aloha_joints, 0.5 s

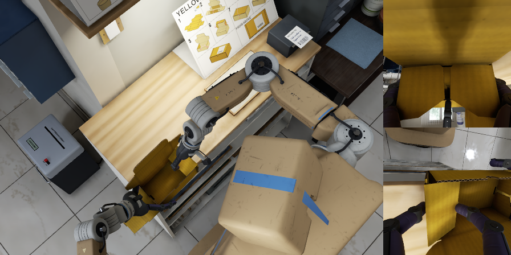R joints 92 6 -101 92 -61 -4 84, 391 2 62, 10 30 -95, -4 95 30, 40, tips 0 -37 146, 0 20 146. L joints 49 42 -62 90 -54 12 -55, 389 116 23, 2 -79 -61, 100 3 0, 116, tips 0 64 145, 0 -68 147. Torso joints 482. Base. Camera -8 224 1347, 33 -24 -91, -69 -72 -6
[0.850, 0.737, -1.080, 1.571, -0.949, 0.210, -0.963, 0.92, 0.000, 0.064, 0.145, 0.000, -0.068, 0.147, 1.610, 0.107, -1.769, 1.599, -1.061, -0.067, 1.461, 0.32, 0.000, -0.037, 0.146, 0.000, 0.020, 0.146, 0.482, 0.000, 0.000, 0.000]

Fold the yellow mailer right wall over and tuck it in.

[0.853, 0.728, -1.084, 1.573, -0.951, 0.199, -0.959, 0.75, 0.000, 0.058, 0.147, 0.000, -0.058, 0.150, 1.356, 0.533, -1.677, 1.781, -0.615, -0.016, 1.104, 0.24, 0.000, -0.010, 0.140, 0.000, -0.006, 0.132, 0.482, 0.000, 0.000, 0.000]
